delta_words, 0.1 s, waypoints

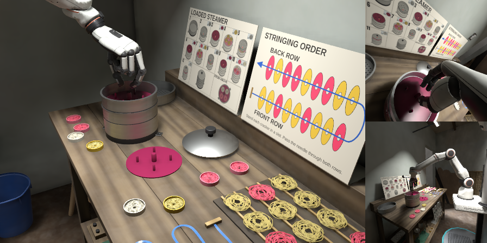R -195 418 1130, 1 100 -2, 97 -2 -25, 26, tips 21 43 177, 34 90 178, 9 90 178, -14 58 93, -30 55 85. Base. Camera 613, -1 45 89, 100 1 0

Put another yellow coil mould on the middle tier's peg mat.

R up 3 tipaway 0 open 1t500500500i500500500m500500500r500499501l500501499 B499499500
